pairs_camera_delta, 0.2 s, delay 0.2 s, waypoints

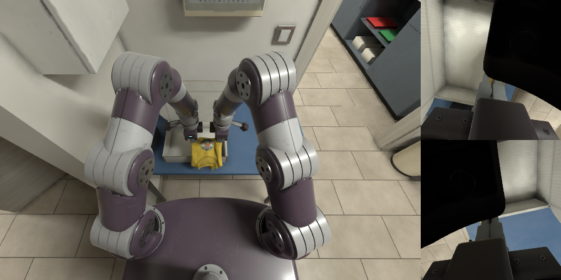R 40 -5 802, -3 46 89, 1 -89 46, 5. L -74 -6 803, 2 47 88, 1 88 -47, 7. Base. Head 0 58. Camera 830, 0 -53 -85

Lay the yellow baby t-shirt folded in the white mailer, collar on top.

R: position x=+1 y=-10 z=+31 rotation rx=+0.4 ry=+0.0 rz=+0.1 grip=-5 | L: position x=-1 y=-10 z=+30 rotation rx=+0.4 ry=+0.0 rz=+0.0 grip=-1 | base forward=+0 left=+1 turn_left=+0.0
